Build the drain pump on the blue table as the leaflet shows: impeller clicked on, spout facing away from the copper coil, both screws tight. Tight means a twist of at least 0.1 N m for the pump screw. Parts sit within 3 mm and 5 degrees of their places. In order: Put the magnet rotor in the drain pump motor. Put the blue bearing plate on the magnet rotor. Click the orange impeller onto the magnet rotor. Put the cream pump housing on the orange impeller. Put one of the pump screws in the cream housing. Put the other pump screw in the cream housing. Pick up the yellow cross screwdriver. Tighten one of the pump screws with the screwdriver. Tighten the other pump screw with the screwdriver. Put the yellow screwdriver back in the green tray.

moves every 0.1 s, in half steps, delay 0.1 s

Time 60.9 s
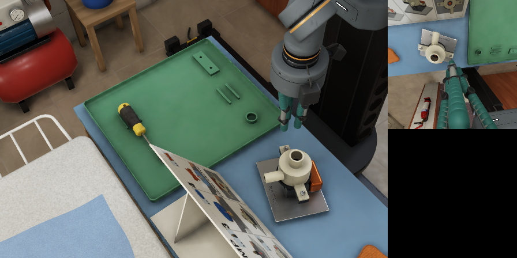C554 R539716407500600502405500532018e562612451

Re498494499
hold
hold
hold
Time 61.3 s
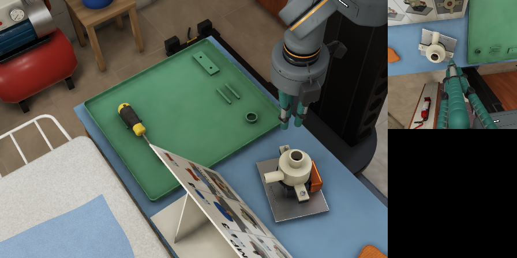C554 R539714407500600502405500532017e562610450

R493502503500504500536
R484506507500508500500
R461512518500518500500
R437520529500530500500
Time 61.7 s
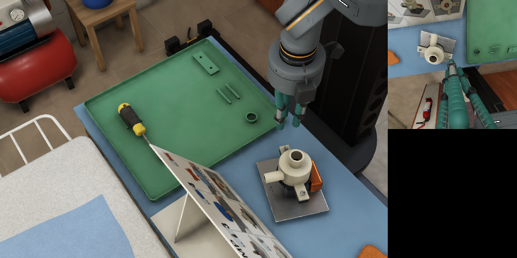C554 R536715408500600502407500536027e561610450

R416528537498542499500
R401532545498550499500
R396532546500552500500
R395534548499554502500
